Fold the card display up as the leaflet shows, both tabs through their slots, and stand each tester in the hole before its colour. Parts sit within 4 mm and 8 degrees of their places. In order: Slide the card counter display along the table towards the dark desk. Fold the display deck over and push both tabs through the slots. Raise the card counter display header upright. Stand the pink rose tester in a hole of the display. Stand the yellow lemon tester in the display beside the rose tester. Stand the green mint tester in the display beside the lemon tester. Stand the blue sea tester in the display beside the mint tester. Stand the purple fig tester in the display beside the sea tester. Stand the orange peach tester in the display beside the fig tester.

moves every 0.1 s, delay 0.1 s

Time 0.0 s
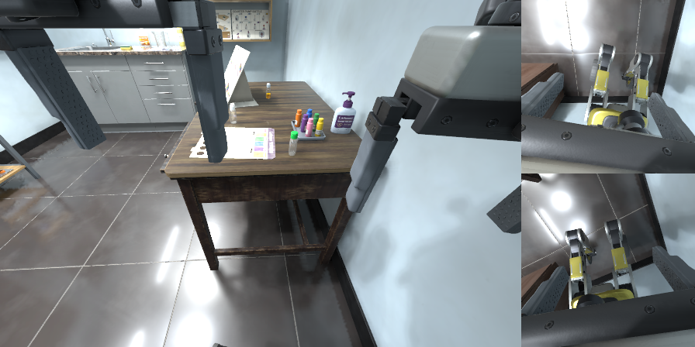C539 R538534278500600500598500482110e602512278 L478522286500600500598500482110e407482280

hold
B504500503
B513500510
B525500520
B537501530
B547502538
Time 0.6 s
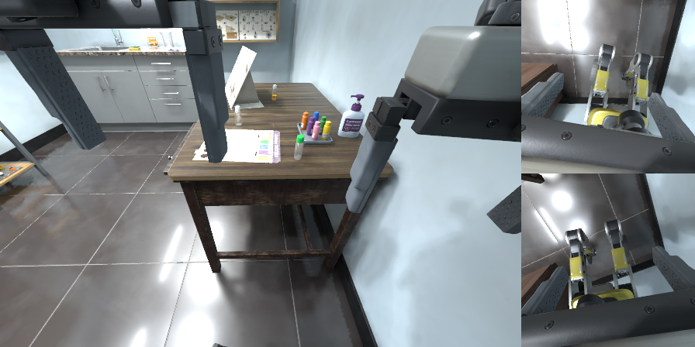C539 R538534278500600500598500482110e602512278 L478522286500600500598500482110e407482280

B555502545
B561503549
B564503551
R499500501 L499500500 B563503551
B560503549
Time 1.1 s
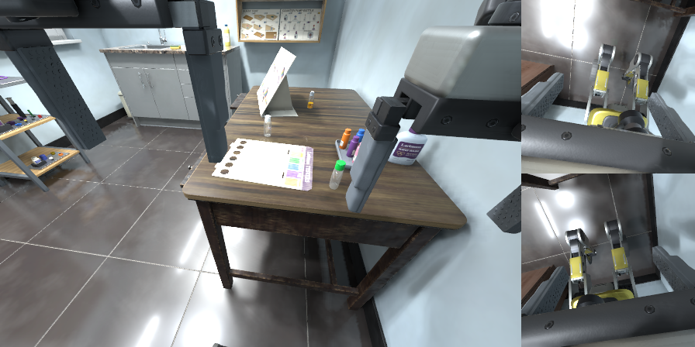C539 R538534278500600500598500482110e602512277 L478522286500600500598500483110e407482279

B555503545
B548502539
B539501532
B527500523
B515500513
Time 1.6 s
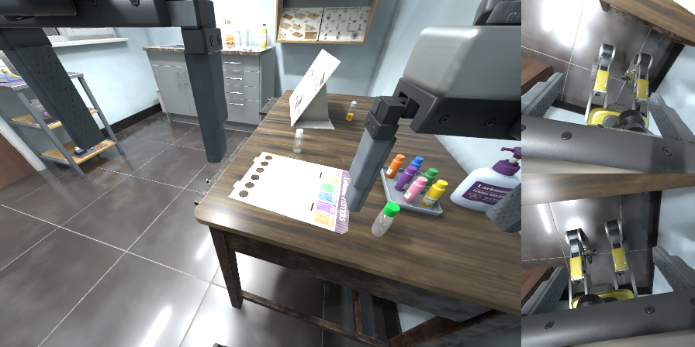C539 R538534278500600500598500482110e602512277 L477522286500600499598499482110e407482279

L500500499
hold
R501500499
hold
R500500500
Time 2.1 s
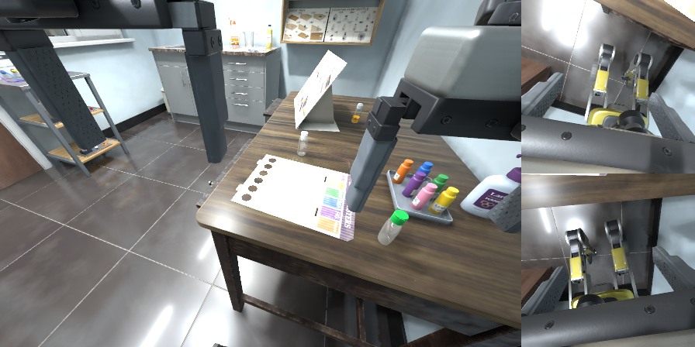C539 R538534278500600500598500482110e602512277 L478522286500600500598500482110e407482280

hold
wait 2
R497503505500504500460e501496498 L497503502500496500480
R494506511500508500460e501490495 L493507505500492500500
R490509516500512500476e499485494 L489511508500488500500
R488512520500515500500e497484495 L487513510500485500500
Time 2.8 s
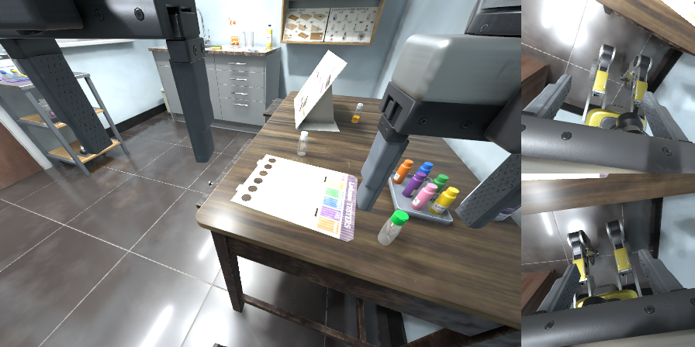C539 R535536282500600500596500471069e602508276 L475525288500600500600500493090e404484279

R487513523500516500500e494482496 L486514511500484500500
R486513523500516500500e492483498 L485514511500483500500
R486513523501517500500e489490503 L485514511500483500500
R487513523501517500500e488497508 L485514511500483500500
R487513523501516501500 L485514511500483500500
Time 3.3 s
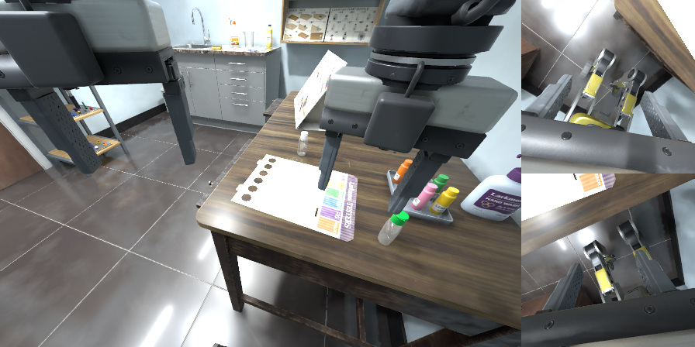C539 R529543294501600500584499446069e596502277 L468532294500600499598500522090e398490277

R486513523500516501500 L485515511501484500500
R486514523500517500500 L486515511501484500500
R486514523500517500500 L486514511500483500500
R487513522501517500500 L485514510500483500500
R487513522501517500500 L485514510500483501500
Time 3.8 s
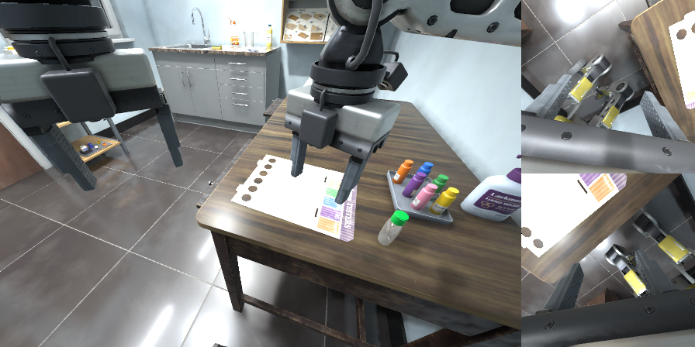C539 R521550306500600499563500422069e588504283 L460540300501600500586499552090e391497276

R486513523500516500500 L485514511500483501500e492509495
R486513523500516500500 L485515512500484500500
R487513523501517500500 L485514511500484500500
R487513523501517500500 L486514510500483500500e491518501
R487514523500516500500 L486514511500483500500
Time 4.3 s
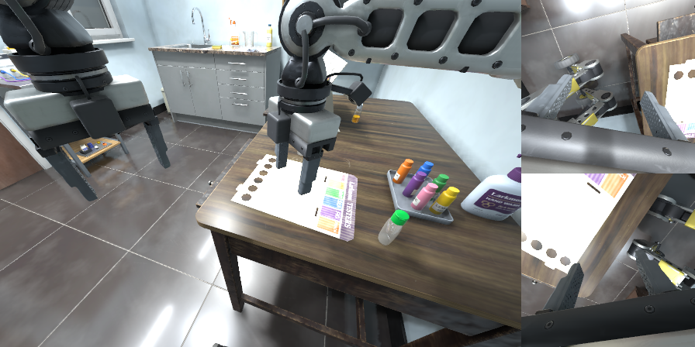C539 R514557319500600500535500406069e578506288 L451548306500600500565500576090e387504275

R486513523500516500500 L485515511500483500500
R486513523501517500500 L485515511501483500500
R486513523501517501500 L485514511501483500500
R487514522501516501500 L486514511500484500500
R487513522500516500500 L487513510500485501500
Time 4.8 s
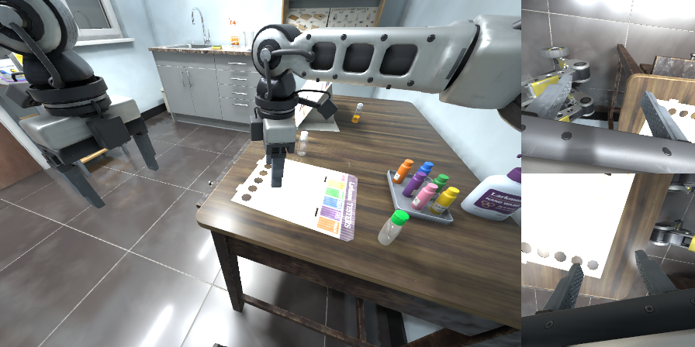C539 R507565331500600500504500400069e566511293 L443556312501600500537500593090e383511273

R486513523500517500500 L489511508500487501500
R486513523501517500500 L491508506500490500500
R486513523501516500500 L495505503500495500500
R487515523501516500500
R489522520500515500500
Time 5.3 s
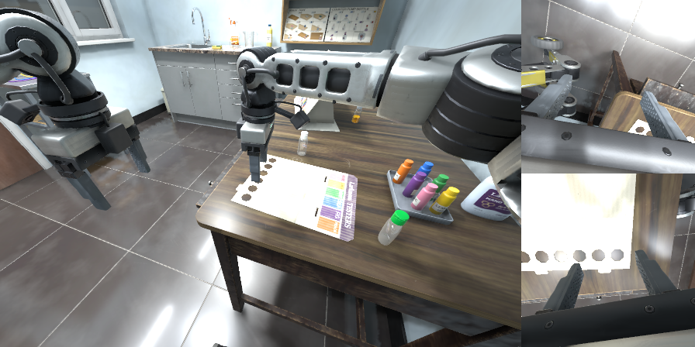C539 R499572344500600500473500404069e550517295 L439560315500600500520500598090e381514272

R491529516500512500500
R494531509501506500500
R498526503
R500515500
R500505500500500500500
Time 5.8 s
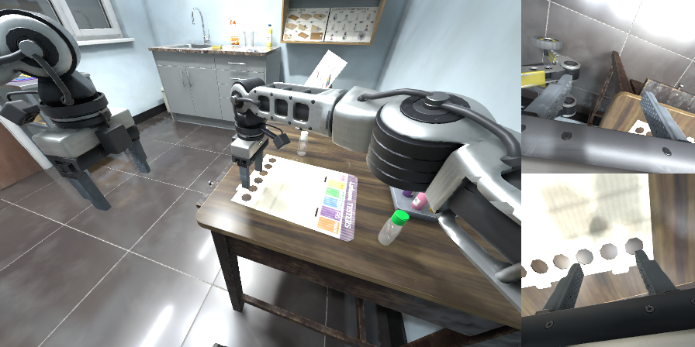C539 R496586349500600500459500409069e543526295 L439560315500600500520500598090e381514272

hold
hold
R499508499
R499516499
R500518500
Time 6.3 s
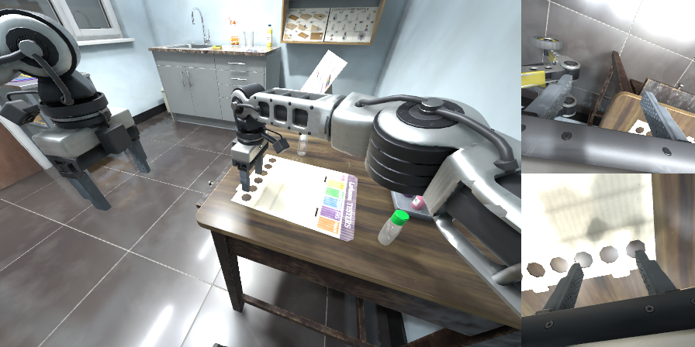C539 R496589349500600500459500409069e543528296 L439560315500600500521500598090e381514272

R500515500
R500508500
hold
hold
R500501500500500500487
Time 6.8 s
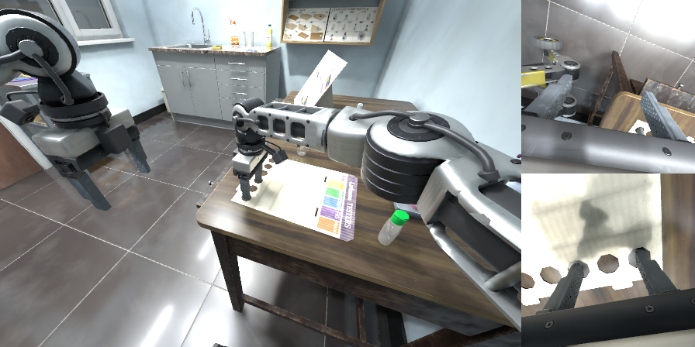C539 R495594349500600500459500409069e543530296 L439560315500600500521500598090e381514272

hold
hold
R500501500500500500494
R497501495500498500500
R493501485500495500500
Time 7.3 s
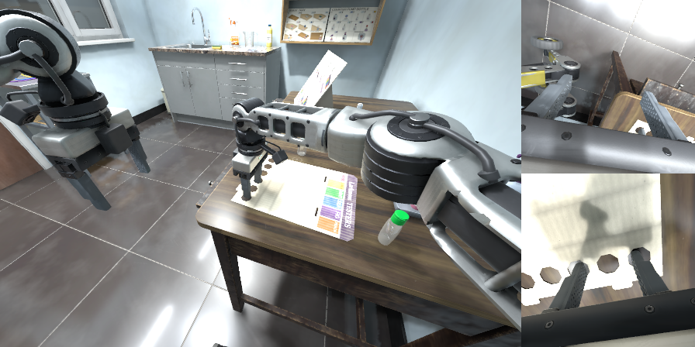C539 R495594348500600500461500408059e543530296 L439560315500600500521500598090e381514272

R489501474500491500500
R487501468500488501500
R487501467500486500500
R488501468500485500500
R490501471500484500500
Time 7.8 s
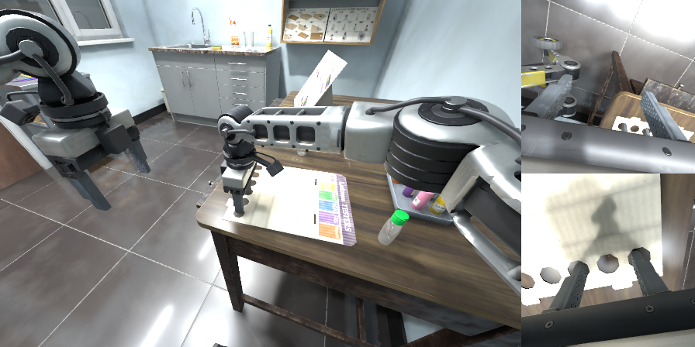C539 R489594333500600501482501402059e550526296 L439560315500600500521500598090e381514272

R494501476500483500500
R495501478499483500500
R498501481499483500500
R500501484500483500500
R502501486500484500500
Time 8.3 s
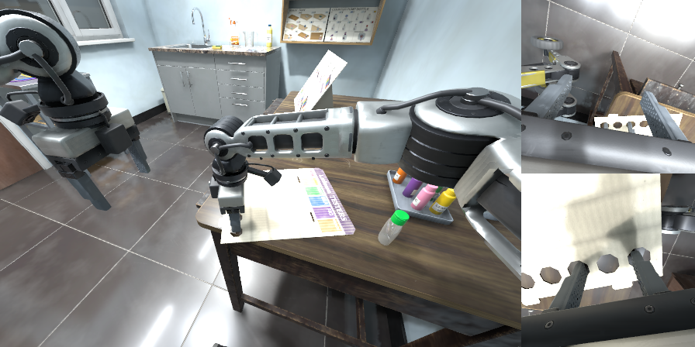C539 R487594321500600500514500401058e553524296 L439560315500600500521500598090e381514272

R504501488500484500500
R506501489500483500500
R507501490500483500500
R508501491500483500500
R510501492500484500500
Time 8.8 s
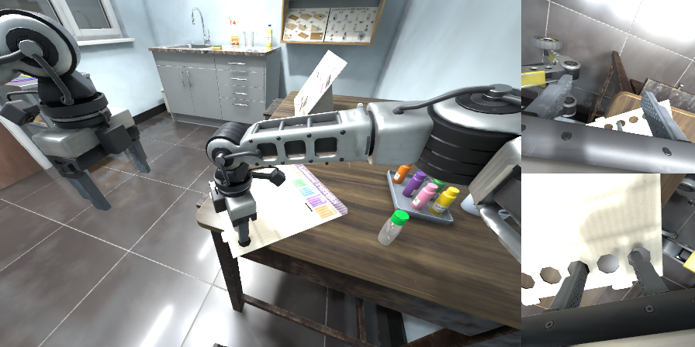C539 R490594315499600500545500411058e558524296 L439560315500600500521500598090e381514272

R512501492500484500500
R513501492500483500500 L505501504
R513501492500483499500 L514504509
R514501493501483500500 L524508516
R515501492500483500500 L532511522
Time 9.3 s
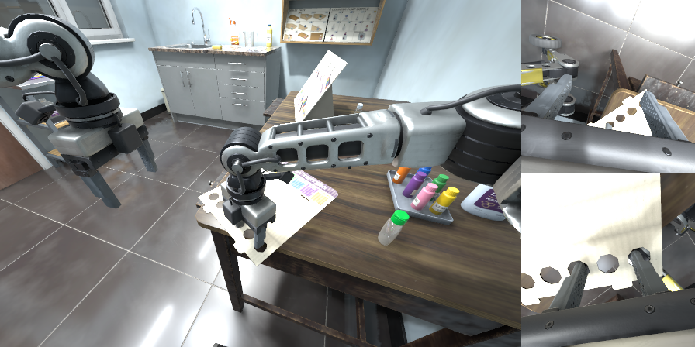C539 R497594310499600500573501432058e566523296 L446563320499600500520501598090e386510278

R516502492500484500500 L538513525
R517502492500484500500 L541514526
R520502491500483499500 L541514527501500499500e537488532
R520502490500483499500 L542513527e539491530
R520502490500483500500 L541513527e541497529
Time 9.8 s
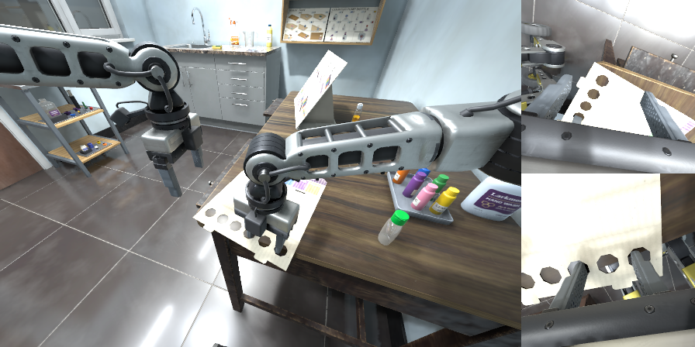C539 R506594306500600501589500455058e575523294 L466570333500600500520500598090e406502296

R521502490500484500500 L541514527e541502527
R521502490500485500500 L541514527e542505525
R518502492499487500500 L541513527e543507522
R512502495499492500500 L536511524
R505502498500497500500 L528509519
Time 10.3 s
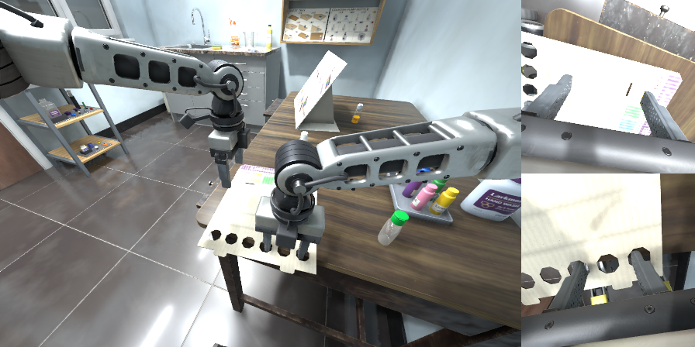C539 R514594302499600500598501479058e584522291 L488577347500600500520500598090e429505309

R502502499 L518506512
hold
L501500502
hold
hold
R500500500500500500500
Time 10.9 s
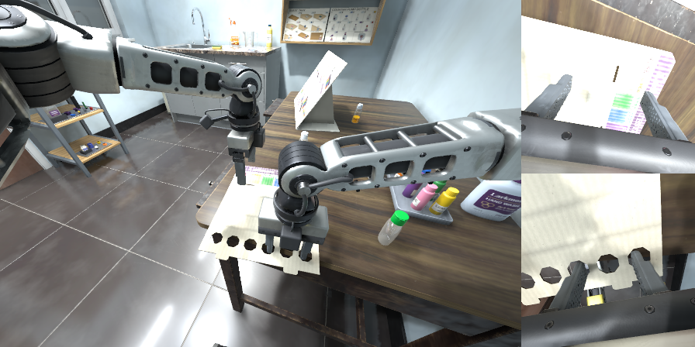C539 R515594301500600500598500480058e584522291 L492578350500600500520500598090e434507311

hold
hold
hold
R499500501500500500510
hold
hold
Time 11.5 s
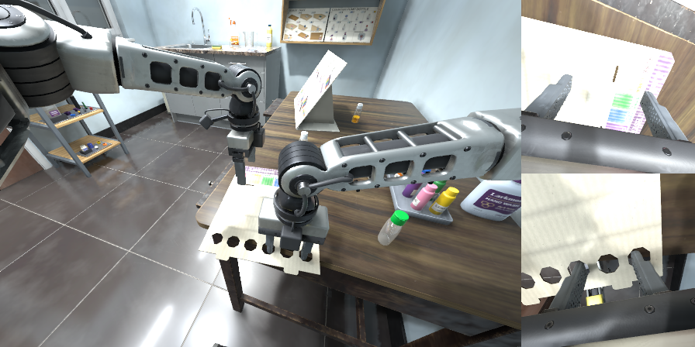C539 R515594302500600500598500480068e584522291 L492578350500600500520500598090e433507311

R500500500
R500497499 L502504499
R499490498501501500500 L506513498
R498487495505501499500 L509522498
R498493490510500498500 L511526498500499500500
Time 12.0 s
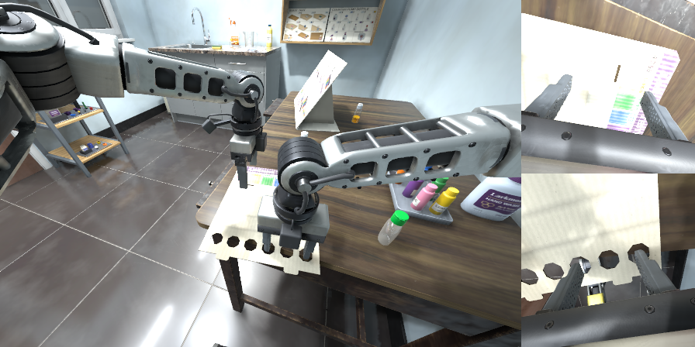C539 R514590300501600503598500479068e584520290 L494584349500600500520500598090e435510312

R497499486513499497500 L511526497
R497501484514500497500 L508522498
R497501484515500497500 L504518499
R497500484516500497500 L501515500
R497501485515500497500 L500512500
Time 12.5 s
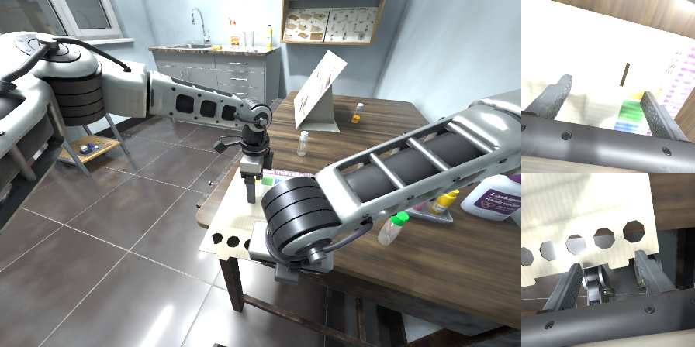C539 R513590292506595531598500480068e575514292 L498594349500600500520500598090e439515314

R497504487514500497500
R498510492513500497500
R499518498511500498500
R501521506508500498500
R503515514505500499500
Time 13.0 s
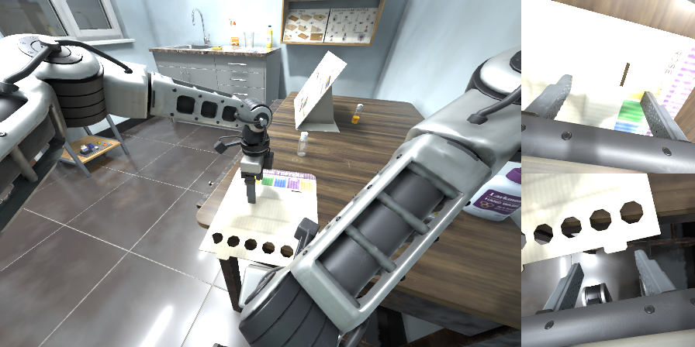C539 R512597289510585551598500480068e560516295 L498594349500600500520500598090e439515315

R504504517504500499500
R503490512506500499500
R501479508509500498500
R502472510511500498500
R503469514512501498500
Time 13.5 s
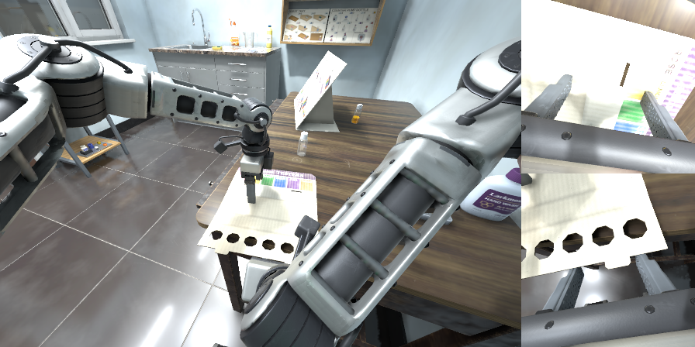C539 R513591295512577563598500480068e559511294 L498594349500600500519500598090e439515315

R504469519512501498500
R504473522512500497500
R505477524513500497500
R505481525512501497500
R506484527512501498500
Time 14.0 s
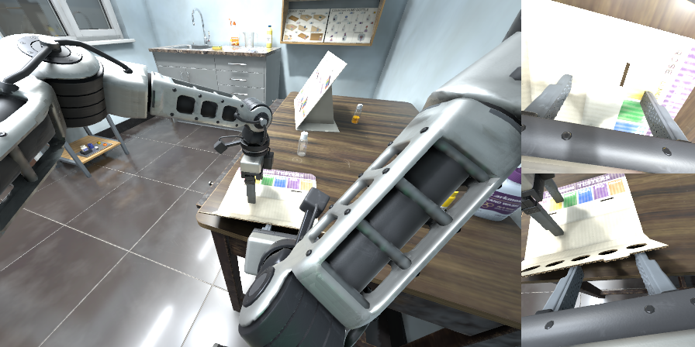C539 R515577306516560578598500480068e559502291 L498594349500600500519500598090e439515315

R506489528512500498500
R506494527511500498500
R505498524510500498500
R503503517507500498500
R502506512504500499500
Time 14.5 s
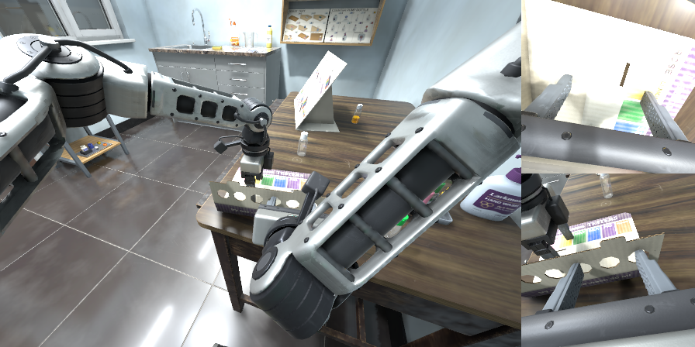C539 R518574318518543588598500480068e558501290 L498594349500600500519500598090e439515315

R503507511
R503507513
R503507513
R502506511
R501503507
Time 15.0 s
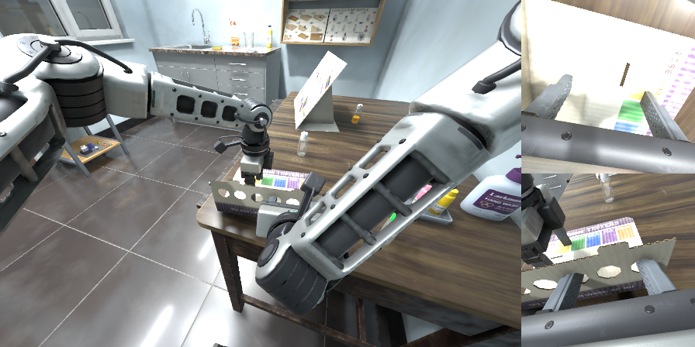C539 R519577324518542589598500480068e558503291 L498594349500600500519500598090e439515314

hold
hold
R500502501499500500496
R500504501497500501500
R500506502493500502496
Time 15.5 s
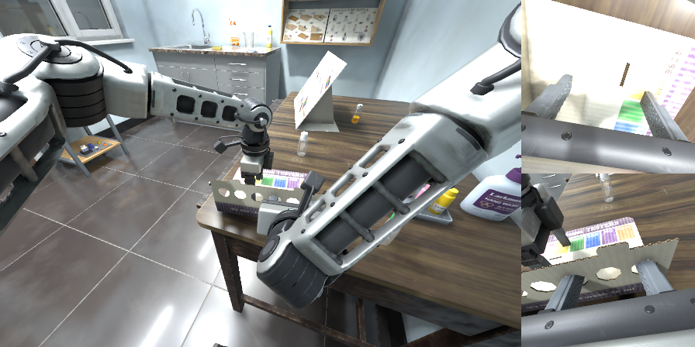C539 R520578325518544588598500480062e559503291 L498594349500600500519500598090e439515315

R500507502488500502500
R500509501485500503496
R499511500483500504500
R499512499481500504496
R499514499480500504500
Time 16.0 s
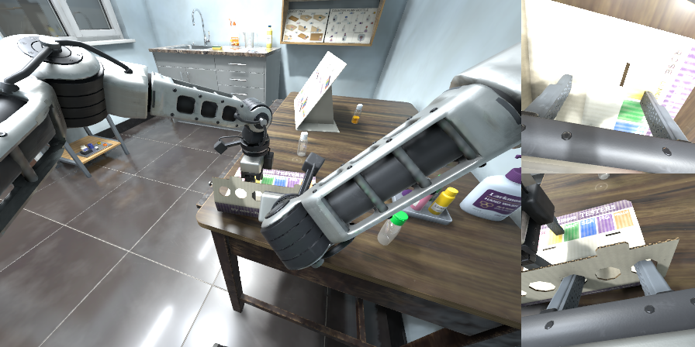C539 R520579325515565575598500480062e569501289 L498594349500600500519500598090e439515315

R500514501480500505500 L500508500
R500515502480500505500 L499502501
R500515503480500505500 L499496504
R500514503481500505505 L497490510
R500513504481500504500 L496489522500502502500
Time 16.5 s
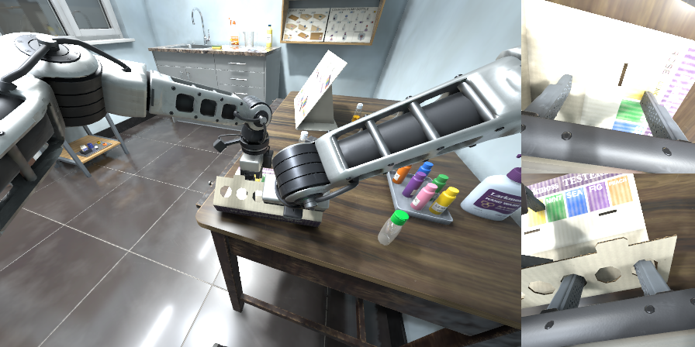C539 R520583326510587548598500480060e578503287 L497591350500600500519500598090e439514314

R501514504481500504500 L494494531499503504500
R500515503481500505505 L494500533499503504500
R500516502482500504500 L495501530500503504500
R500517500484500504500 L497505521
R499518500486500504500e498517506 L498508511500501502500
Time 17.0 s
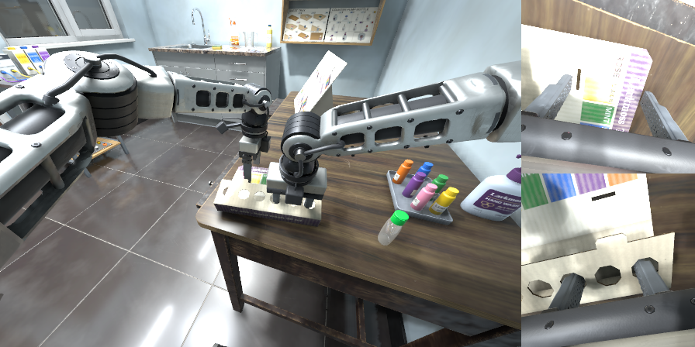C539 R520589327503599516598500480060e580512290 L495591366494600499524503597090e449520316

R500517500491501502500 L499506505
R500514500496500501500 L500503502
R500514499
R500514498
R500512499
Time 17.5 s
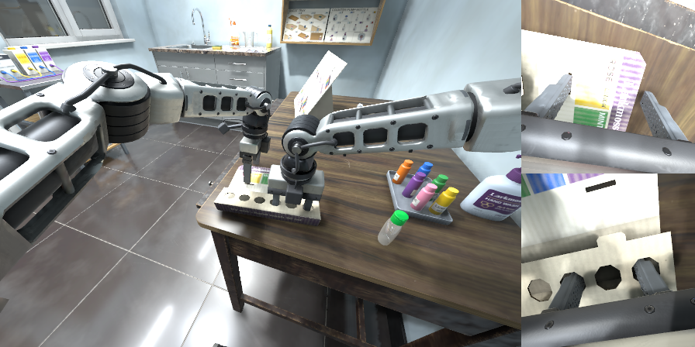C539 R520593327501600507598501480060e580516291 L494592367492600499525503597090e451522316

R500512499
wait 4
L500501501
hold
hold
R500512499499500500490 L500505500
L500507499500501499500
L500506497
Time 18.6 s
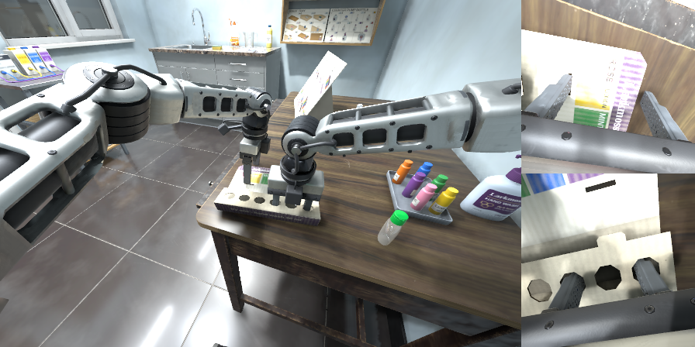C539 R520593328501600507598501480059e579516291 L494594367493600499525502597090e450522316

L500503496
hold
R500512499500500500500 L499502498498500500500
L499501498497500494500
L500499499495499487500
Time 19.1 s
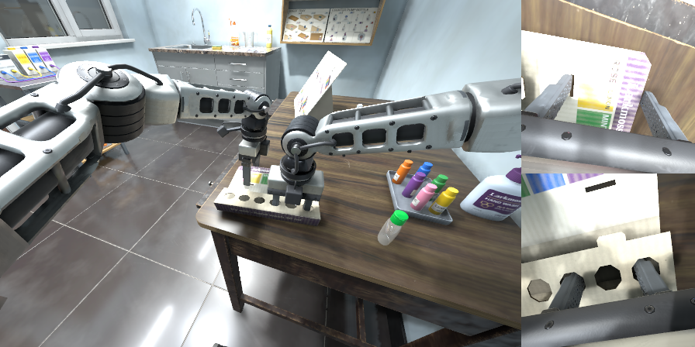C539 R520593328501600507598500480059e579516291 L494594365497600498525502597091e447522316

L500497499494498484500
L501495499494496484500e479503499
L501494498495495487500
L502494498495495491500
L502494498495494494500
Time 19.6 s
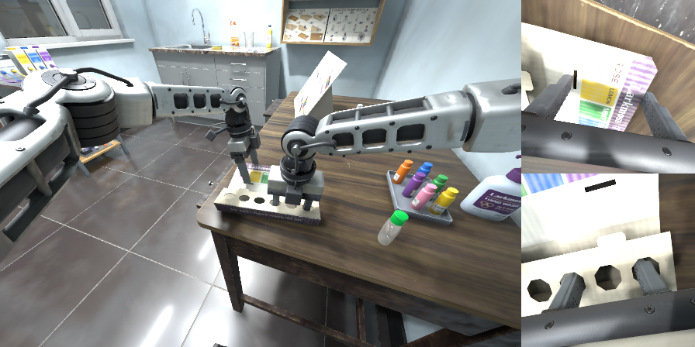C539 R520593327501600507598500480059e579516291 L495591365522597491519505598091e437524316

L502493498494494495500
L500487497493496497500
L499481495491499500500
L498476492489500501500
L497474490487500502500
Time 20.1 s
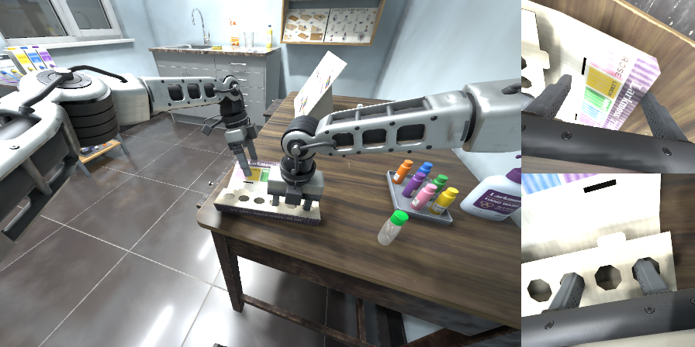C539 R520593327501600507598500481059e579516291 L495582363527594479514517597091e439523316

L496474488487502502500
L495476486487503503500
L494481485488504504500
L495486486489505505500
L497492492493504504500
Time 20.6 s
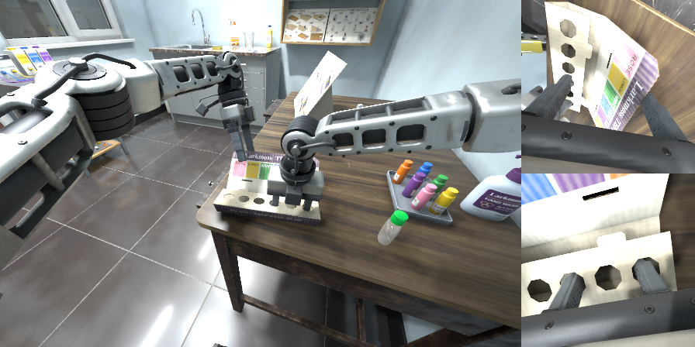C539 R520593327501600507598500481059e579516291 L492569356519589458518539590090e446521316

L499498497
hold
hold
L500501500499500500460
L500502500499500500460
